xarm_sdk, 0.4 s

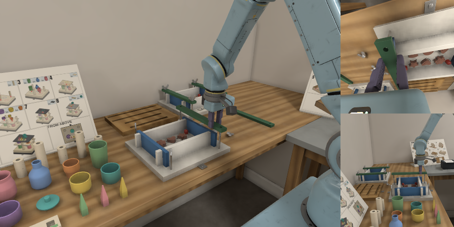R 475 -9 905, 3 0 -100, -1 100 0, 25. Camera -42 525 1251, 75 -53 -39, -58 -82 -1
arm.set_servo_cartesian([474.7, -8.6, 904.8, 179.9, 1.5, -179.5])
arm.set_gripper_position(292)

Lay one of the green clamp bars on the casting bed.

arm.set_servo_cartesian([475.5, -9.1, 893.1, 179.9, 0.4, -179.6])
arm.set_gripper_position(174)
